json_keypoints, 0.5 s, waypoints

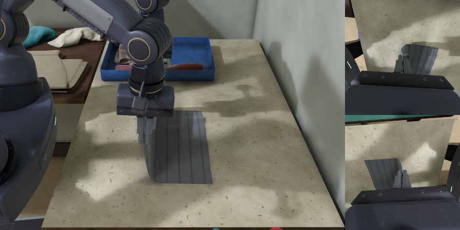R 406 -119 122, -7 1 -100, -99 10 7, 3. L 431 134 122, -7 1 -100, 99 -10 -7, 2. Base. Camera 399 -711 611, 9 80 -59, 99 -11 0
{"right": {"points": [414.3, -120.2, 241.8, 416.7, -119.9, 121.3, 394.3, -117.7, 123.0]}, "left": {"points": [440.1, 133.3, 241.2, 442.1, 133.1, 120.7, 420.7, 135.3, 122.3]}, "base": [0.0, 0.0, 0.000]}

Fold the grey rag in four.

{"right": {"points": [466.6, -127.4, 232.8, 454.2, -125.4, 112.9, 431.4, -123.5, 117.5]}, "left": {"points": [486.3, 128.4, 232.4, 473.4, 130.4, 112.6, 451.2, 132.1, 117.2]}}
